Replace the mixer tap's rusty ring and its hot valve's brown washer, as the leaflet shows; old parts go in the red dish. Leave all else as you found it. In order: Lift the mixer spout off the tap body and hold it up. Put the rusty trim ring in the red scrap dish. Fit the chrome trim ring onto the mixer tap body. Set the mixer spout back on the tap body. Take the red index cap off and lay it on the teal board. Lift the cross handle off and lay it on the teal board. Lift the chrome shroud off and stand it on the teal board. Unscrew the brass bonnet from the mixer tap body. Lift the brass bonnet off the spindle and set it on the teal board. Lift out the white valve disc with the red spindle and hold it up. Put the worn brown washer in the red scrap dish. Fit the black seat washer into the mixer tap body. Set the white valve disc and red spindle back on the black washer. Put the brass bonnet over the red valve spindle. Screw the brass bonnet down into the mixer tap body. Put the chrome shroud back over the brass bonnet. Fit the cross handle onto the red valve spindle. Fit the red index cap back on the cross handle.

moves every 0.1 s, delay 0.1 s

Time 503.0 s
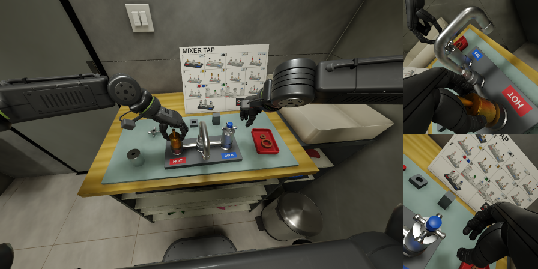C548 R536574333500600500491500600020t513523605i520556605m505556605r492534555l482533550e608519280 L477585325497600500400498497028t514481605i520440605m505440605r491465548l482466543e393533283 E494548

L500499499499556498500t499496499i500502499m500502499
L501499499499535498500t500501500i500499500m500500499r500500501
L500499498499515499500t500502500i500499500m500499500
L500499498499498500500t500502500i500498500m500498500
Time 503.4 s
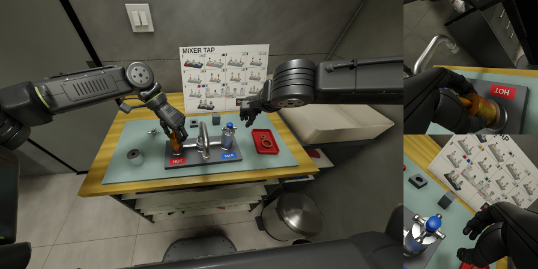C548 R536574333500600500491500600020t513523605i520556605m505556605r492534555l482533550e608519280 L477585325500600500415500553031t515482605i520439605m505439605r491465548l482466543e402539291 E494548

L500499498500475500500t500502500i500498500m500498500e486493488
L500500499500452501500t499505500i500496500m500496500r500500501l500501501
L499500499500436500500t499504500r500500503l500500502e470476468
L499499498500429499500l500501502
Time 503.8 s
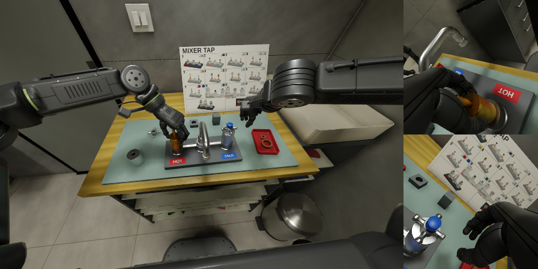C548 R536574333500600500491500600020t513523605i520556605m505556605r492534555l482533550e608519280 L477586325499600500403499525037t514486605i520436605m505436605r492466549l482466544e399538288 E494548

L500498498501430498500t499501500l500501505e488454470
L501497498501433498500t499500500r500500502
L501498497501436499500e511456487
L501498497500437499500r500500502
